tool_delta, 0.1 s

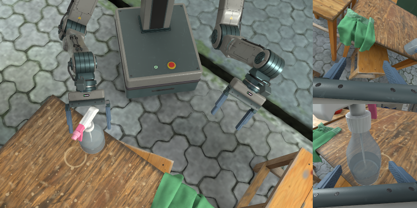R -125 1004 363, 12 50 -86, -99 0 -14, 110. L 307 927 379, -48 63 -61, -87 -28 41, 86. Camera 1827, 8 91 41, 100 -9 0

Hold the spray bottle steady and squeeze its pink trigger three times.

R500500533500500500500 L500500500
